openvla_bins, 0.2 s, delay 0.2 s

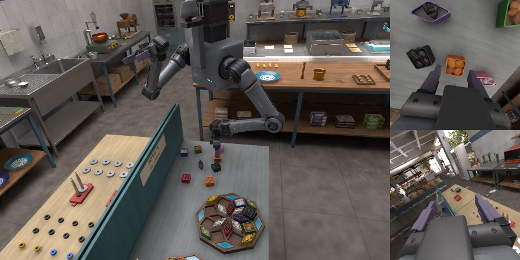R -299 -337 1223, -58 55 -60, -75 -5 67, 94. L 150 150 1707, 9 83 55, 9 -55 83, 65. Base. Camera 1143, -8 -83 -55

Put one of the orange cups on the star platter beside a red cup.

128 128 128 128 128 128 255 128 128 128 128 128 128 177 128 128 128
